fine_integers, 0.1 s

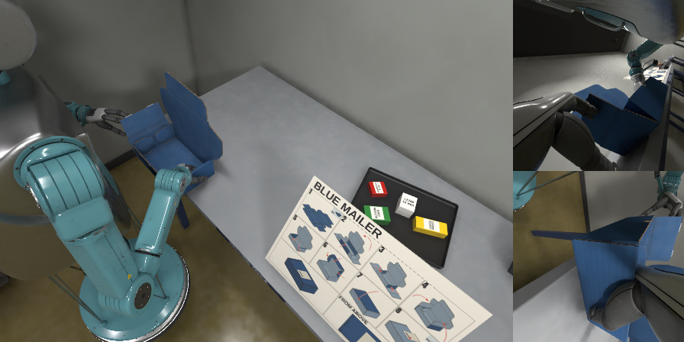R 387 -106 801, 72 -15 -68, 2 98 -19, 4, tips 13 39 123, 21 59 124, 4 58 124. L 297 229 850, 58 -59 -56, -22 55 -81, 96, tips 15 12 123, 21 -105 124, 4 -106 125. Base. Camera 98 -679 1622, 42 45 -79, 74 -68 1
38670,-10638,80129,-772,23336,-2340,430,1266,3891,12322,2070,5892,12367,416,5751,12389,29677,22921,84978,-6531,23424,-11340,9600,1479,1211,12296,2141,-10499,12442,433,-10634,12542,0,0,0

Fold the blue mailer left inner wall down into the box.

38590,-10747,79073,-804,23148,-2501,0,1769,6183,11285,2001,4836,11926,446,5235,12146,31908,20105,86732,-4393,23914,-11170,9600,1523,1132,12334,2139,-11096,12243,360,-10651,12484,1,-12,-2
